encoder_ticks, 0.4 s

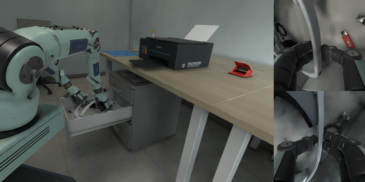R joints -6 84 -7 64 -61 37 138, 742 -158 69, 21 -17 -96, -18 -97 14, 4, tips 0 -14 176, 15 14 178, -15 12 177. L joints 1 93 -11 43 25 47 -137, 778 44 68, 16 -52 -84, 14 85 -50, 5, tips 0 13 175, 15 -11 176, -15 -18 175. Torso joints 294. Camera -209 -575 673, 91 18 -38, 22 -97 7
1985,3007,1973,2776,1356,2466,3618,4,0,-14,176,15,14,178,-15,12,177,2063,3108,1919,2533,2328,2580,491,5,0,13,175,15,-11,176,-15,-18,175,294

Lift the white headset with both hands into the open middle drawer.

1981,3011,1966,2777,1353,2459,3631,0,0,6,167,15,-5,169,-15,-4,170,2064,3111,1919,2530,2327,2580,491,0,0,-4,168,15,2,170,-15,-5,170,295
